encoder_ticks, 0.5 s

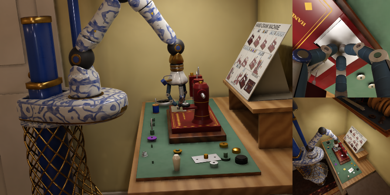R joints -7 32 18 116 -15 34 -95, 439 162 87, -1 2 -100, -64 77 3, 14, tips 0 -15 147, 13 7 146, -12 7 147. Torso joints 520. Base. Camera 952 -1275 482, -41 88 -23, 91 41 -7
1969,2417,2258,3364,1881,2438,972,14,0,-15,147,13,7,146,-12,7,147,520,0,0,2048

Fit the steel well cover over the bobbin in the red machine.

2025,2424,2296,3369,1919,2428,917,23,0,-19,147,17,10,147,-17,9,147,520,0,0,2048
